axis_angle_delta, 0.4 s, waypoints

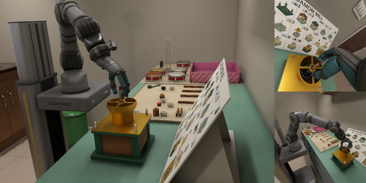R 455 -399 995, 6 7 -100, 80 -60 1, 37, tips 12 14 105, 20 64 106, 5 64 106. Base. Camera 707 -1046 1203, -28 92 -29, 96 27 -6

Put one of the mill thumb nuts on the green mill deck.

position: 0.0 0.0 3.4; gripper: 3.7; thumb: 0.0 0.0 0.0; index: 0.0 0.0 0.0; middle: 0.0 0.0 0.0
base: 0.0 0.0 0.0
